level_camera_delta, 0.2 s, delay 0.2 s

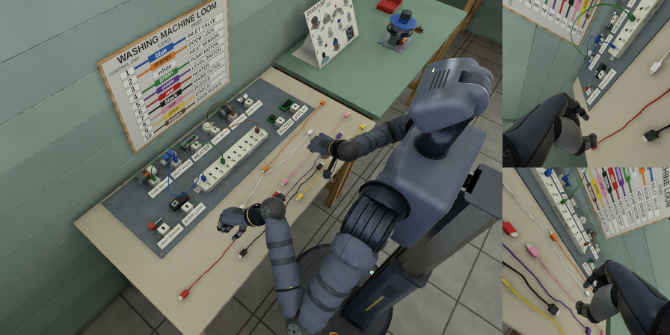R 289 1057 832, 18 91 38, -81 -9 58, 16, tips 15 25 124, 15 68 126, 6 43 74, -10 40 66, -21 39 60. L -46 1022 472, -27 91 -31, 80 3 -59, 16, tips 15 -25 124, 15 -68 125, 6 -43 74, -10 -40 66, -22 -39 59. Base. Camera 1194, 2 81 58, 100 -3 0

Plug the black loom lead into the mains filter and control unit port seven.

R524540519521506475500t501501500i500500500m500500500r500500500l501501500 L545567499473502517501t500500500i500500500m500500500r500500500l500500500 B500500500
